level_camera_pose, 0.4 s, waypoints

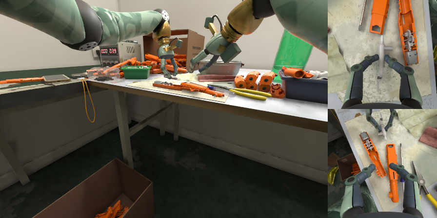R 84 36 339, -38 70 61, 84 0 54, 22, tips 0 -17 96, 0 16 97. L 25 68 439, 23 94 -26, -76 0 -65, 6, tips 0 8 96, 0 -10 96. Head 32 23. Camera 96, 0 39 92, 100 0 0
R521509335462570561584500554022t500500500i500500500 L506517360523594474424500435006t500500500i500500500 E500500

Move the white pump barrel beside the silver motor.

L506520358518594471415500448000t500495498i500507497
